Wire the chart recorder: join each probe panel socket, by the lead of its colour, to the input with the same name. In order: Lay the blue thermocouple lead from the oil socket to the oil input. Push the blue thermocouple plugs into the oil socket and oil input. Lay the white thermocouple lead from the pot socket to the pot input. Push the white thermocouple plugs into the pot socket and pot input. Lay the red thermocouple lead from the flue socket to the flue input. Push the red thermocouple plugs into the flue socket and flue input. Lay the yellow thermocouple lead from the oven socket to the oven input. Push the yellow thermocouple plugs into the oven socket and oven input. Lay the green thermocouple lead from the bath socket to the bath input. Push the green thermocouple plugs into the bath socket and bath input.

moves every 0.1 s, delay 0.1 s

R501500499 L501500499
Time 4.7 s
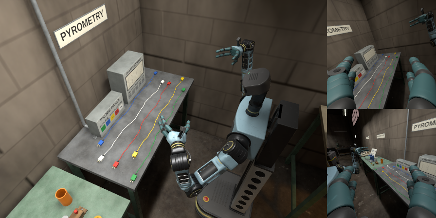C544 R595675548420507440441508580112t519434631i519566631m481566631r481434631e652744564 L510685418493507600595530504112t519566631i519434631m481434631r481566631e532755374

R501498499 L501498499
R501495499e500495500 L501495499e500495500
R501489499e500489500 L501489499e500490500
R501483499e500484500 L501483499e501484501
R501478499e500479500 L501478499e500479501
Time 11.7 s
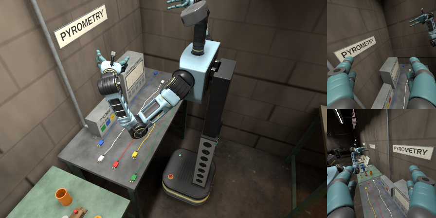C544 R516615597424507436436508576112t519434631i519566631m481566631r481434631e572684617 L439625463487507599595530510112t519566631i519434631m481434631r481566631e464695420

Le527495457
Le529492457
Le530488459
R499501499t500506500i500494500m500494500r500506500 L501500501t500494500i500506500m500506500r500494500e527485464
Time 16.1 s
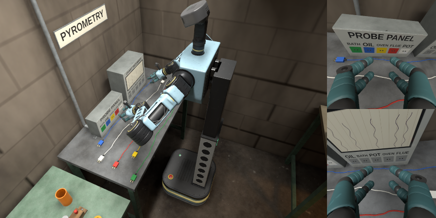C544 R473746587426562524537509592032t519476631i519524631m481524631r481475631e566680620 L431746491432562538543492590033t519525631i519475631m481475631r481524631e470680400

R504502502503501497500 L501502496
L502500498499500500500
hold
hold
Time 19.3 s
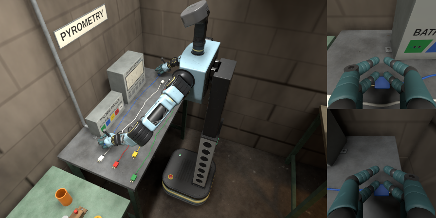C544 R483773657426560529536500593008t519488631i519512631m481512631r481488631e577694611 L398773457425556535543500590007t519512631i519488631m481488631r481512631e472684401

R506500496500499500500 L507500497500501500500
hold
Rm500501500
hold
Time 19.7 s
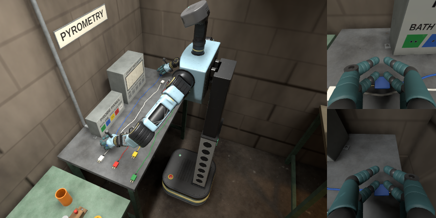C544 R486773655425560528535500594008t519488631i519512631m481512631r481488631e580694610 L401773456426556536544500590007t519512631i519488631m481488631r481512631e473683399

R500499499t500495500i500505500m500506500r500495500 Lt500505500i500495500m500494500r500506500
R499492498500501501500t500487500i500513500m500516500r500485500 L502493500500499500500t500513500i500487500m500485499r500515499
R497484496500503501500m500517499r500483500 L502485500500496500500m500483499r500517499
R497481496500509501500i500508500m500510499r500489500 L501482500501490500500i500492500m500488500r500512500
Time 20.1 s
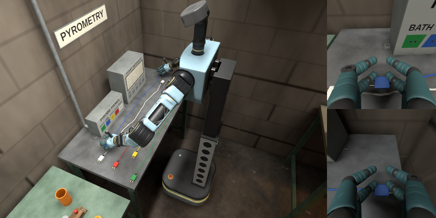C544 R486772655425560528535500594023t519480631i519519631m481521631r481480631e581693610 L401772456425556536543500590023t519520631i519481631m481480631r481520631e473683399

R503486499500515500500m500502500r500498500 L502486500501485500500m500497500r500503500
R507492501500521500500m500498500 L503492501500481500500m500502500r500498500
R508497500500522499500r500502500 L503495501500479500500
R505498497500523499500 L504496501500477500500
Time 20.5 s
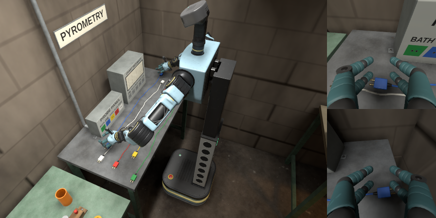C544 R486767655431559542552500585033t519475631i519524631m481526631r481474631e576681618 L401768456420556522526500596033t519525631i519476631m481474631r481526631e473681398

R503499496500523499500r500501500 L504497501500477500500
R502499496500523500500 L504498501500477500500
R502499497500523500500 L503498501500477499500
R502498497500523500500 L503499500500477499500
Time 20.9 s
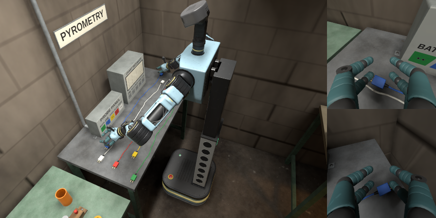C544 R488767655446559559574500568033t519475631i519525631m481525631r481475631e574682618 L402767456417556499499499600033t519525631i519475631m481475631r481525631e471685403

R502499496501523500500 L503499501500477500500e490513522
R502499496501523500500 L503499501499477500500
R501499497501523500500 L503499501499477500500
R501499497500522500500 L503499501500477500500
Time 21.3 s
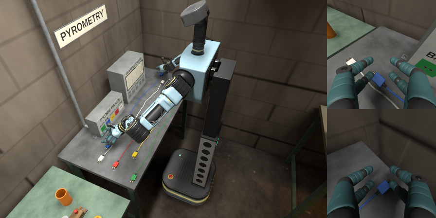C544 R488767654464559572589499545033t519475631i519525631m481525631r481475631e570687617 L403767456421557477471500596033t519525631i519475631m481475631r481525631e468690410

R501499497500522500500 L503499501500477500500
R502500497501523500500e477516492 L503499501500477500500
R502500497501523500500 L504499501500477500500
R502500497501523500500 L504500501500477500500
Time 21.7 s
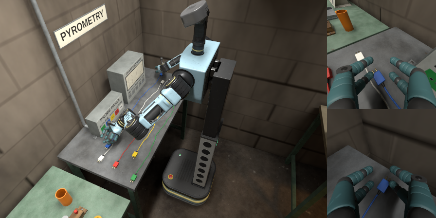C544 R489767654485559580598499519033t519475631i519525631m481525631r481475631e563693614 L404767456431557456446499584033t519525631i519475631m481475631r481525631e465695418

R501499497501523500500 L503500501500477500500
R502499496501523500500 L503500500500478499500
R502500496501523500500 L503500500500478499500
R502500496500523501500 L503500501500478500500
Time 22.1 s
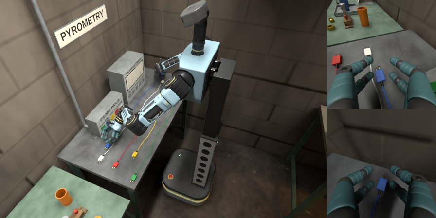C544 R490767653508558581600500491033t519475631i519525631m481525631r481475631e554698610 L405767456446557439425500566033t519525631i519475631m481475631r481525631e464699427

R502500497500523500500 L503500501500477500500
R501500497500517500500 L503500501500483500500
L503500500500490500500
R501499498501503500500
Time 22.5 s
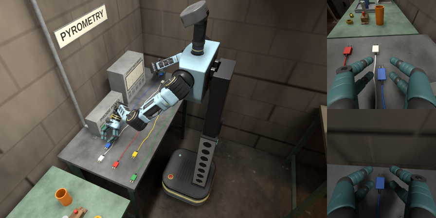C544 R491767652527558577594500467033t519475631i519525631m481525631r481475631e545701605 L406767456463557427411500546033t519525631i519475631m481475631r481525631e463701437

hold
L501499499
hold
hold
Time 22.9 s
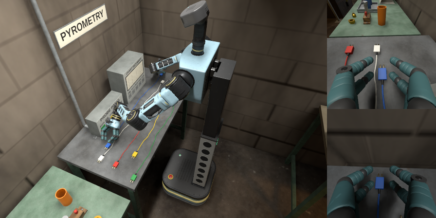C544 R491767652528558577594500465033t519475631i519525631m481525631r481475631e544702605 L407767456464557427410500544033t519525631i519475631m481475631r481525631e463701438

R498505501500502500500 L499505499
R497510502500503500500 L498511499500499500500
R497515502500504500500 L498516499
R498518500 L499518499500499500500
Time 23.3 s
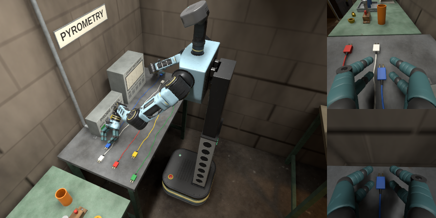C544 R490770652530558576593500463033t519475631i519525631m481525631r481475631e542702603 L406769456464557426410500544033t519525631i519475631m481475631r481525631e463702440

R500516500 L500516499
R501513499 L501513499
R501507499500500501500 L501507499
hold
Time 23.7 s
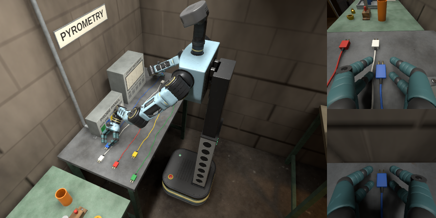C544 R490775653532557576592500462033t519475631i519525631m481525631r481475631e538704600 L405775456465557426410500543033t519525631i519475631m481475631r481525631e464704444

hold
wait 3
R502498499 L502499499
hold
hold
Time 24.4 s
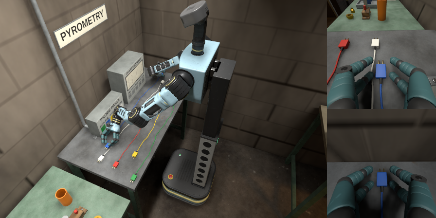C544 R490776652531558575592500462033t519475631i519525631m481525631r481475631e537704599 L405775456465557426410500543033t519525631i519475631m481475631r481525631e465704444

hold
hold
Lm500512501r500488501
Lm500523492r500477492
Lm500524491r500476491
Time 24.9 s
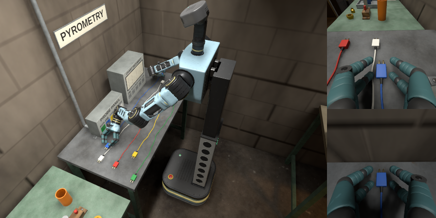C544 R490775652531558575592500462033t519475631i519525631m481525631r481475631e538704599 L406775456465557426410500543033t519525631i519475631m481477631r481523631e465704444

Lm500523490r500477490
Lm500523489r500477489
hold
hold
Lm500523490r500477490
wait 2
Rm500487501r500513501
Rm500476491r500524491
Rm500476491r500524491
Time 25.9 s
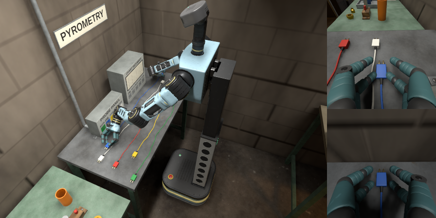C544 R490775652531558575592500462033t519475631i519525631m481522631r481478631e538704599 L406775456465557426410500543033t519525631i519475631m481482630r481518630e465704444

Rm500477490r500523490
Rm500477490r500523490
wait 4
R500491497500497500500 L501491500500503500500
R499481495500493500500 L501482500500506500500
R498469491500488500500 L502472502500512500500
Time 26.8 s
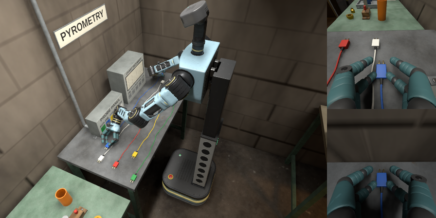C544 R489775652531558576593500462033t519475631i519525631m481518630r481482631e538704600 L406775456464557426410500544033t519525631i519475631m481482630r481518630e465704443

R496463485500483500500 L504468504500516500500
R492465474500480500500 L506470507500519500500
R487472464500479500500 L506475509500520500500
R482483454500479500500 L506482512500521500500
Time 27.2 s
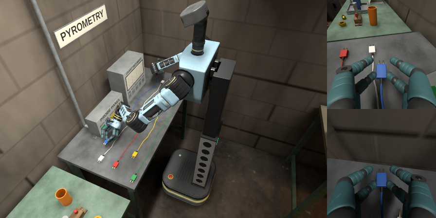C544 R487764647516558580598500480033t519475631i519525631m481518630r481482631e548700607 L406765458452557434419500559033t519525631i519475631m481482630r481518630e463700432

R478490447501479500500 L507487514500521500500
R476494443501478500500 L507490515500521500500
R477495442500478500500 L508492515500521500500
R477495443500478500500 L509494516500521500500
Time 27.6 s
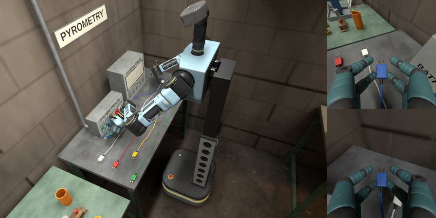C544 R480759630495558582600500506033t519475631i519525631m481518630r481482631e551700608 L408759463437558448437500578033t519525631i519475631m481482630r481518630e463697424

R477496443500479500500 L510495516500521501500
R477496443500479500500 L509495516500521500500
R477496443500479500500 L509496516500521500500
R477495443500478500500 L508496517500521500500
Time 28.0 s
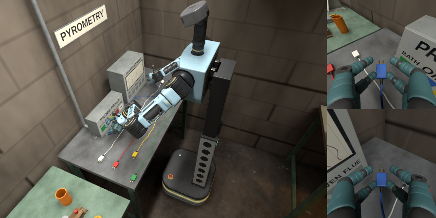C544 R471758610474558578595500532033t519475631i519525631m481518630r481482631e548703605 L411757469425557466459500591033t519525631i519475631m481482630r481518630e464694419

R477496443500478500500 L509496516500521500500
R477495443500478500500e481503489 L509495517500521500500
R477495443499479501500e473496493 L508495516501521500500
R477495443499479501500e466488495 L507496517501521500500
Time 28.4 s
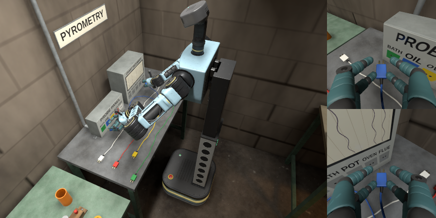C544 R462756589455557568583499556033t519475631i519525631m481518630r481482631e542705601 L413756476419557486484500599033t519525631i519475631m481482630r481518630e465691415

R477496445499479500500e460482495 L506498517500521500500
R477497447500478500500e459479493 L505500516500521500500
R476500451500478500500e462480492 L502504516500521500500
R476507463499478500500e469480494 L498508515501522500500
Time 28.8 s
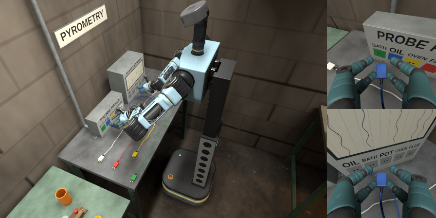C544 R453755569438557554566500575033t519475631i519525631m481518630r481482631e529700599 L415755482418557507509500600033t519525631i519475631m481482630r481518630e465688411

R476515477499479499500e478483497 L494512515501521500500
R479519492499482499500e485485500 L491514512500518500500
R484518500499487500500e489487501 L490515509500513500500
R491511504499492500500 L493510505500508500500
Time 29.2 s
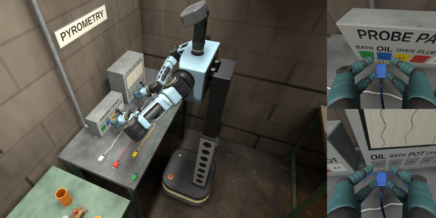C544 R444759558427557537545500589033t519475631i519525631m481518630r481482631e520694596 L413759488423557528534500594033t519525631i519475631m481482630r481518630e465686409

R497505503
L500500500
hold
hold
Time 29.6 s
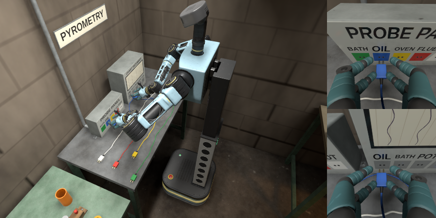C544 R442762559425558531539500592033t519475631i519525631m481518630r481482631e519692597 L411762489425557533540500592033t519525631i519475631m481482630r481518630e465686410

hold
hold
R501500501 L501499501
R501500502 L501499502
hold
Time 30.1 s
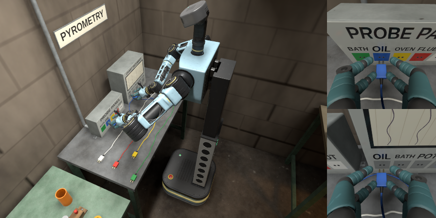C544 R442762559425558531539500592033t519475631i519525631m481518630r481482631e519692597 L411762489425557533540500592033t519525631i519475631m481482630r481518630e465686410

hold
hold
R497499502 L499499501500500501500
R494499503 L497499501
R493499503500500501500 L495499502
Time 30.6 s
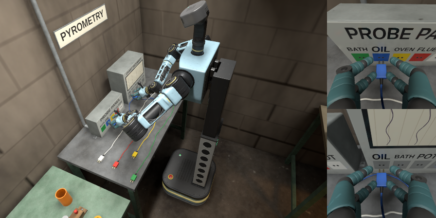C544 R441762559425558531539500592033t519475631i519525631m481518630r481482631e519692597 L411762490425557533540500592033t519525631i519475631m481482630r481518630e465687410

R494499503 L495499503
R495499503 L495499503
R495499503 L495499503
R495499503 L495499503
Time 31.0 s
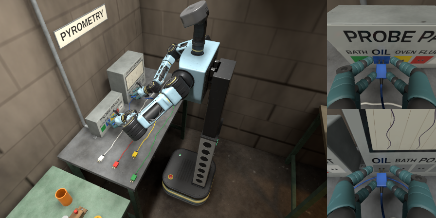C544 R439762560424557532539500592033t519475631i519525631m481518630r481482631e518691597 L409762491425557533540500592033t519525631i519475631m481482630r481518630e464687411

R495499503 L495499503
R494500503 L494499503
R493500504 L494500503e494497506
L494500503
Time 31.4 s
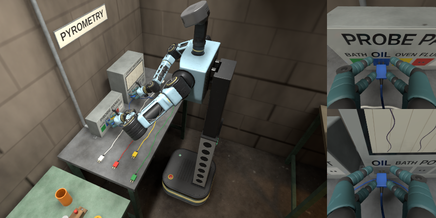C544 R437762561424557531539501592033t519475631i519525631m481518630r481482631e518691596 L407762491425557533540500592033t519525631i519475631m481482630r481518630e464687412

hold
R497500502
hold
hold
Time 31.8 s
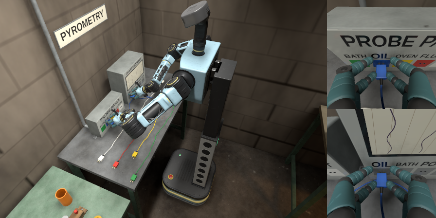C544 R437762561425558531539501592033t519475631i519525631m481518630r481482631e517691596 L406762492425557533540500592033t519525631i519475631m481482630r481518630e462686413

R498500502m500488496r500512496 L498500501m500512496r500488496
R499500501m500499500r500499500 L499500501m500501500r500501500
R500501501t500498500i500502500m500502500r500498500 L500500501t500502500i500498500m500498500r500502500
R501501500t500496500i500504500m500504500r500497500 L502500500t500503500i500497500m500497500r500503500
R506502498t500498500i500502500 L506501498t500502500i500498500
R511502496 L510502496
